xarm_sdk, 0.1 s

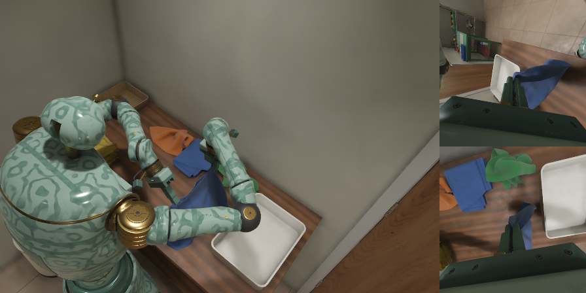R 469 -215 277, 11 0 -99, 0 -100 0, 4. L 256 -207 277, 0 -72 -69, 0 69 -72, 3. Base. Camera -179 -615 1249, 57 34 -75, 61 -78 10
right.set_servo_cartesian([468.8, -215.0, 276.7, 179.8, -6.6, 0.1])
right.set_gripper_position(29)
left.set_servo_cartesian([256.0, -207.3, 277.0, -133.7, 0.1, 179.9])
left.set_gripper_position(22)
base.move(0.0, 0.0, 0.0)

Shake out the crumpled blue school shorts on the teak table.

right.set_servo_cartesian([468.4, -189.2, 247.2, 180.0, -6.6, 0.0])
right.set_gripper_position(48)
left.set_servo_cartesian([255.5, -181.8, 246.8, -135.5, 0.2, 179.9])
left.set_gripper_position(0)
base.move(0.0, -0.1, 0.0)
